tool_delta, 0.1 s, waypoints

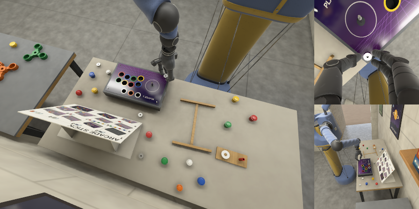R 43 679 476, 0 100 1, -38 -1 93, 28, tips 0 -26 177, 15 24 178, -15 24 178. Base. Camera 765, -1 92 40, 100 1 0

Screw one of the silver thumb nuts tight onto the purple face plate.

R500502499500500450499t500500500i500499500m500500500 B500500500
